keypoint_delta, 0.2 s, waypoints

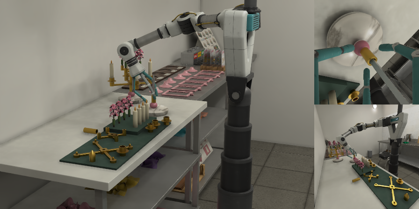R -26 643 2517, 48 87 -5, 86 -49 -13, 61, tips 0 -37 199, 32 18 199, -33 19 199. Base. Camera 728, 0 26 97, 100 0 0

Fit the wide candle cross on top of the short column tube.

R500497500496503501504498500t500500500i501501500m500499500
